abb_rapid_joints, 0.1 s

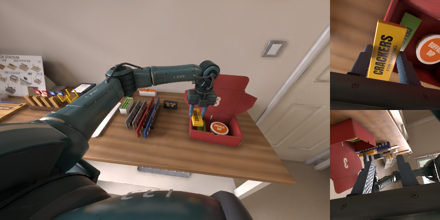R joints 79 75 -77 84 -34 89 -87, 428 -321 204, -10 86 -51, -99 -11 0, 40. L joints 90 21 -87 78 -91 94 -99, 523 79 121, -1 1 -100, 40 -91 -1, 44. Torso joints 398. Base. Head 27 40. Camera 105 38 476, 68 35 -64, 45 -89 0
T_ROB_R: MoveAbsJ [79.4,74.9,-77.3,83.7,-33.5,89.5,-87.1], vmax, fine, tool0;
T_ROB_R: g_MoveTo 40.5;
T_ROB_L: MoveAbsJ [89.7,20.6,-86.7,78.3,-91.0,93.8,-98.5], vmax, fine, tool0;
T_ROB_L: g_MoveTo 43.6;
Set_torso [398.2];
Set_base [0.0,0.0,0.0];
Set_head [26.8,40.0];

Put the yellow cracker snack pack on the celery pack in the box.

T_ROB_R: MoveAbsJ [79.4,74.9,-77.3,83.8,-33.5,89.4,-87.1], vmax, fine, tool0;
T_ROB_L: MoveAbsJ [89.3,13.2,-87.2,69.4,-91.9,92.6,-109.0], vmax, fine, tool0;
T_ROB_L: g_MoveTo 41.7;
